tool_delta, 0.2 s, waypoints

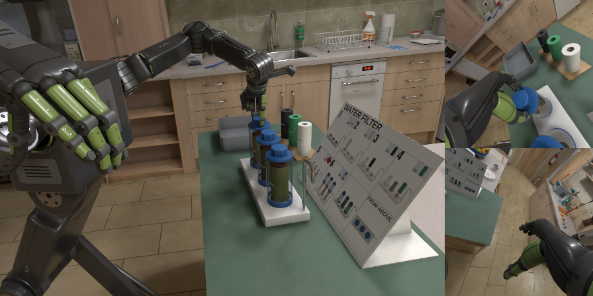R -178 133 309, 0 100 0, 98 0 -19, 96, tips 15 -12 123, 21 106 124, 4 106 125, -13 107 122, -28 104 102. L 91 383 1034, 1 100 -2, 14 -2 -99, 59, tips 16 -9 125, 24 -83 125, 7 -83 125, -10 -40 60, -22 -41 54. Base. Camera 595, -4 42 91, 100 9 0

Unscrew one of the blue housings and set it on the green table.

R500499500500500500500 L499500500501500551501t500500500i500499500m500499500r500500502l500501504 B500500500
